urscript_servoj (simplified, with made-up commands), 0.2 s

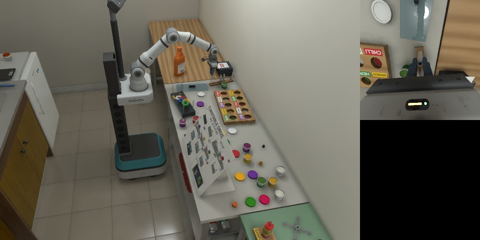R joints 0 41 78 0 60 -7, 695 -1 125, 1 0 -100, -13 99 0, 14. Torso joints 606. Base. Camera 25 -1991 1462, 14 73 -67, 98 -18 1
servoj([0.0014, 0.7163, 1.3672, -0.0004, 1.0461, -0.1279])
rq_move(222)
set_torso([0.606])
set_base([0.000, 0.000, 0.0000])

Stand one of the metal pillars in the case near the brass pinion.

servoj([0.0131, 0.6159, 1.4030, -0.0002, 1.1109, -0.1397])
rq_move(233)
set_base([0.000, 0.000, 0.0001])
